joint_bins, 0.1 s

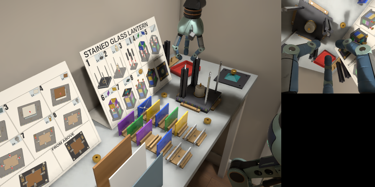R joints 5 3 115 1 49 5, 395 -32 981, 5 -1 -100, 98 -17 5, 37, tips 0 -27 147, 23 13 146, -23 13 147. Torso joints 216. Base. Camera 158 774 1396, 39 -71 -58, -89 -46 -3

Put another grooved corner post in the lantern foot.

137 135 120 130 132 119 66 128 128 128 128 128 128 128 128 128 128 128 128 128
